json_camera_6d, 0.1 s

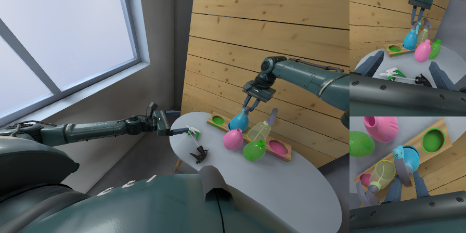R 373 -48 590, 0 70 71, -58 -58 57, 27. L 31 20 539, 93 -8 35, 31 68 -66, 101. Base. Camera 582, 0 -69 -72
{"right": {"position": [0.373, -0.048, 0.590], "rotation": [-0.814, 0.414, -0.407, -0.580, -0.581, 0.571], "gripper": 0.027}, "left": {"position": [0.031, 0.020, 0.539], "rotation": [0.189, -0.727, -0.660, 0.310, 0.682, -0.662], "gripper": 0.101}, "base": [0.000, 0.000, 0.000]}

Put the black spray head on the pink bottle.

{"right": {"position": [0.373, -0.049, 0.589], "rotation": [-0.815, 0.414, -0.407, -0.580, -0.581, 0.571], "gripper": 0.038}, "left": {"position": [0.031, 0.020, 0.539], "rotation": [0.189, -0.727, -0.660, 0.310, 0.682, -0.662], "gripper": 0.101}, "base": [0.000, 0.000, 0.000]}
